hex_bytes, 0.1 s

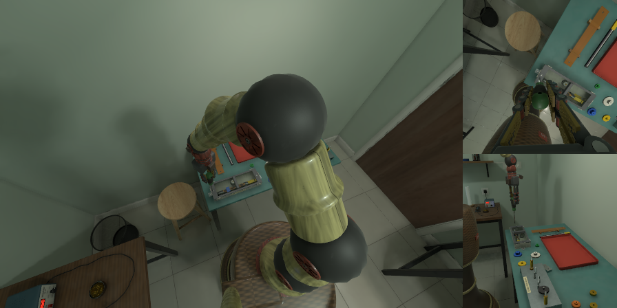R -110 754 371, 0 100 1, 59 -1 81, 31. Base. Camera 1737, 0 83 55, 100 0 0

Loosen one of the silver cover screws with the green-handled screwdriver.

8107FF808800800800FFF800800800
